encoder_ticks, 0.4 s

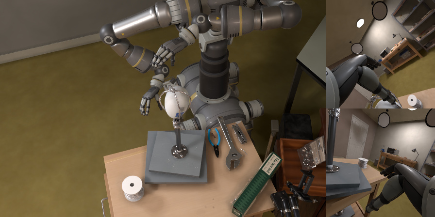R joints -43 67 -31 125 -56 -88 162, 237 -397 100, 61 -13 -78, 36 -83 42, 81, tips 13 -10 103, 18 86 105, 4 89 105, -11 90 102, -23 88 86. L joints 115 -9 -86 102 44 -43 68, 366 -355 519, 22 -50 -84, -23 81 -54, 81, tips 13 10 103, 18 -85 105, 3 -89 105, -10 -90 102, -24 -88 86. Torso joints 267. Camera 1321 -574 1479, -61 13 -78, 30 95 -8
1554,2806,1699,3474,1413,1050,3895,81,13,-10,103,18,86,105,4,89,105,-11,90,102,-23,88,86,3358,1943,1064,3206,2544,1556,2817,81,13,10,103,18,-85,105,3,-89,105,-10,-90,102,-24,-88,86,267

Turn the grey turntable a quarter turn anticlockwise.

done
